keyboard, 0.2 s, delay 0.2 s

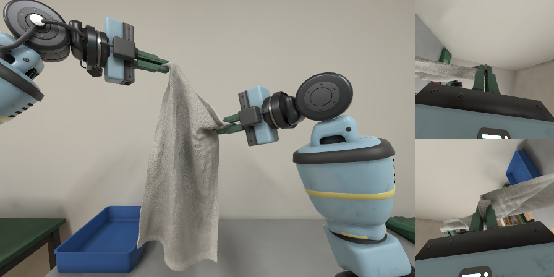R 35 12 395, -72 24 65, 18 97 -16, 9. L -110 -137 410, 77 3 64, 2 -100 1, 5. Base. Head 0 6. Camera 585, 0 10 100, 100 0 0

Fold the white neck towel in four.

R> x4 L> x5
